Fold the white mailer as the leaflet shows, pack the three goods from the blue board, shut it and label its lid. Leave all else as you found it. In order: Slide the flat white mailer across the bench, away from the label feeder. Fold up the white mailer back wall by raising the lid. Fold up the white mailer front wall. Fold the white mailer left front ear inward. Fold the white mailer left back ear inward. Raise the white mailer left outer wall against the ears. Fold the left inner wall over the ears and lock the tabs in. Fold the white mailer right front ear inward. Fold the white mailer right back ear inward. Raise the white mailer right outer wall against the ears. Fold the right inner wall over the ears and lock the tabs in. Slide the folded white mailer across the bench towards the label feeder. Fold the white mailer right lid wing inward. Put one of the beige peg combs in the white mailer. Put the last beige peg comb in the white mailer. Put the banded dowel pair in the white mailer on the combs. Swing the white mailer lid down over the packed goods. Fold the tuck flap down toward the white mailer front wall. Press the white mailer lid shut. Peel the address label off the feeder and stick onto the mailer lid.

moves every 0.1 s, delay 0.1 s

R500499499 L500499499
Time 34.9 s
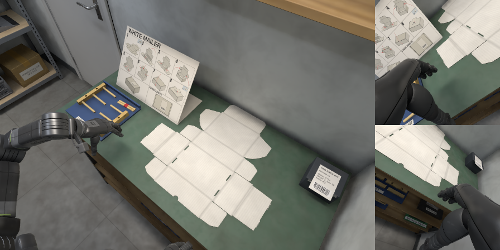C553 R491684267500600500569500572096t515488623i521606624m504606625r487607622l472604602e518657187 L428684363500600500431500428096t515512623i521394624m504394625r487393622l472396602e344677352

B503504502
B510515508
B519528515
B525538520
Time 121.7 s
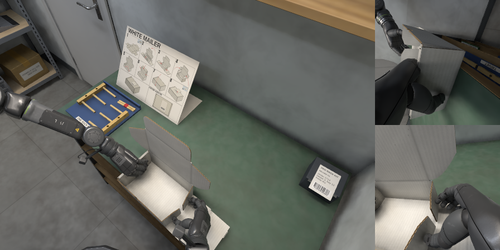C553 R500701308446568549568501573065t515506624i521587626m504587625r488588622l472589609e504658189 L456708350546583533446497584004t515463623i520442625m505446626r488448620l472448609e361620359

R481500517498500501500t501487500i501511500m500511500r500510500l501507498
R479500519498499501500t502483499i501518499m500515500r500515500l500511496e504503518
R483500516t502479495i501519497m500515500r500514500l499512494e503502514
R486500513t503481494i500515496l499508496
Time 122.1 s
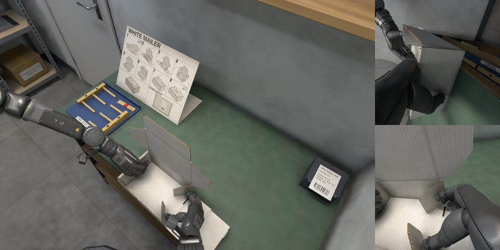C553 R493701314445568548568504573095t514492624i521601626m504602626r488603622l473598605e505660195 L456708350546583532446497584004t515463623i520442625m505446626r488448620l472448609e361620359

R487500512t503487494i500513494l499506497
R487500511t503493497
R488499511t503498499l500502499
R491500508500499500500t502500501
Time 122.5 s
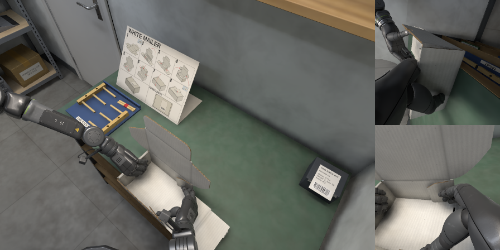C553 R489701317445568548568504573096t516484621i520608623m504606626r488606622l472604602e505662198 L456708350546583532446497584004t515463623i520442625m505446626r488448620l472448609e361620359

R495500505t501502501i501506497
R498500503501499500500t501503501i501505497m500501499
Rt503502501
Rt502502501i501504498
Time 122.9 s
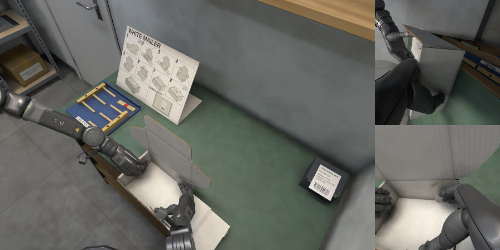C553 R487701318444568548567503574096t517488622i521608623m504606625r488606622l472604602e505662199 L456708351546583533446497584004t515463623i520442625m505446626r488448620l472448609e361620359

R500500501t502502500
Rt502502500i501503498m501502500
Ri500501500
Rt501501500i500499501
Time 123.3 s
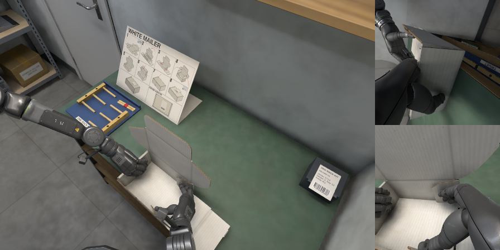C553 R487701318444568548567503574096t520491623i521608623m504606625r488606622l472604602e505663199 L456708351546583533445497584004t515463623i520442625m505446626r488448620l472448609e361620359

Rt500501500
Ri500498501
R505500497t496511503i500496502m500496500r500496500l500497502
R518500486t495511502i500491501m500490500r500490500l500493504
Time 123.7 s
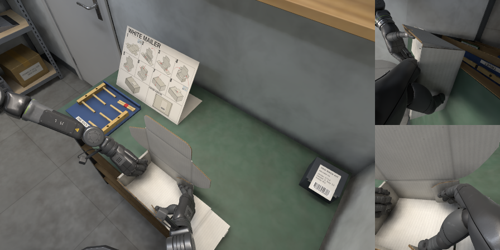C553 R488701318444568548567503574095t519495624i521605625m504605625r488606622l472604603e505662199 L456708351546583533445497584004t515463623i520442625m505446626r488448620l472448609e361620359

R531500475t496508501i500488501m500488500r500489500l500491505
R537499470t498503499i500490500m500488500r500489500l501491504
R535496468i500491499m500490500r500490500l501491503
R533491464t500502500i500497500m500495500r500496500l500498501
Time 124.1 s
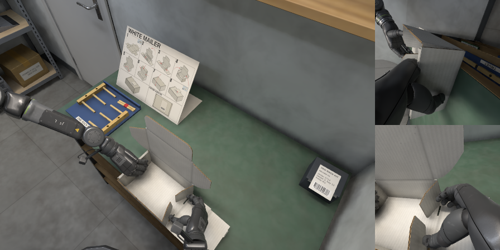C553 R501701306444568548567503574072t515503624i521590626m504590625r488591622l473592608e504657188 L456708350546583533445497584004t515463623i520442625m505446626r488448620l472448609e361620359

R529487460500500499500t500503500i500496500m500497500r500496500l500497501
R525484455503500498500t500508500m500498500
R519485459507499496500t499500500i500500499m500499500r500500499
R511491472510498494500t500502500i500499500m500499500r500499500
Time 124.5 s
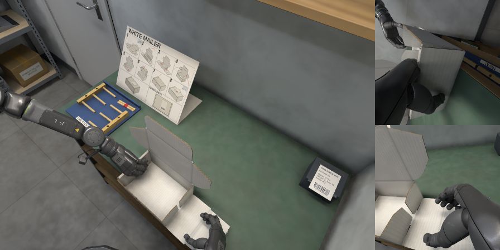C553 R511696291446568550568500574064t515508625i521587626m504587625r488588622l473590609e500652177 L456708350546583533445497584004t515463623i520442625m505446626r488448620l472448609e361620359

R505497485512497493500t500498500
R502501490512497492500i500499500
R502501491512498492500
R500500496510498493500e495506494
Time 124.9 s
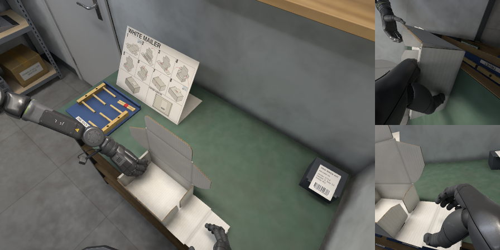C553 R513695284451564559564481574065t515507625i521586625m504587625r488587622l473589609e496649169 L456708350546583533445497584004t515463623i520442625m505446626r488448620l472448609e361620359

R499500500507498496500e495514495
R499501499505499497500e493519494
R502501496504500498500e492518493
R502501496504500498500
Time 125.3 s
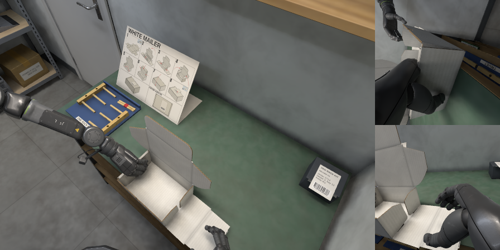C553 R514695282454561564561469573065t515507625i521586625m504587625r488587622l473589609e493654165 L456708350546583533445497584004t515463623i520442625m505446626r488448620l472448609e361620359

R501501498504500498500
R501500499504500497500
R501500499504499497500
R500501499504499497500
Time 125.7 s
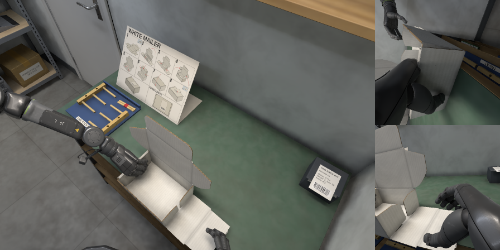C553 R514695281455559567560464571065t515507625i521586625m504587625r488587622l473589609e491657164 L456708350546583533445497584004t515463623i520442625m505446626r488448620l472448609e361620359

R500501499504499498500
R500501499504499498500
R500500499504499498500
R500500499504500497500
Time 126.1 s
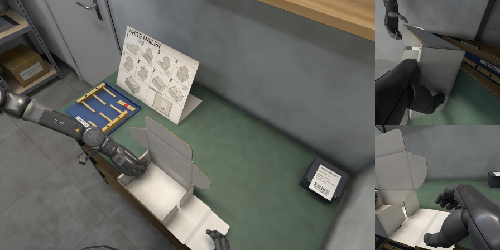C553 R514695280456556570558458570065t515507625i521586625m504587625r488587622l473589609e489662163 L456708350546583533445497584004t515463623i520442625m505446626r488448620l472448609e361620359

R501501498505500497500
R501502493512498492500e475549500
R502504487521496487500e457580509
R503508482527496483500e447593525
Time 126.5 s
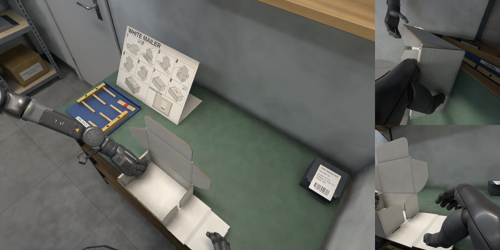C553 R515695278459550576552444565065t515507625i521586625m504587625r488587622l473589609e484672162 L456708350546583533445497584004t515463623i520442625m505446626r488448620l472448609e361620359

R503510483528496483500e453581542
R501517489522496487500e465560546
R500524495515497491500e478540541
R499530500507498495500e486525532
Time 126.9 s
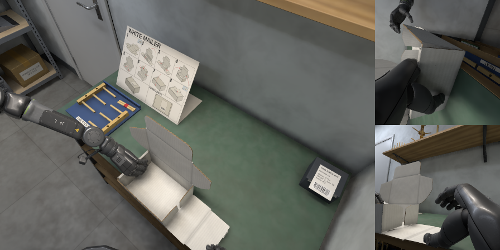C553 R516700272464531588535417543065t515507625i521586625m504587625r488587622l473589609e466703175 L456708350546583533445497584004t515463623i520442625m505446626r488448620l472448609e361620359

R498530502e491514521
R498521503e496506511
Re499501503
hold
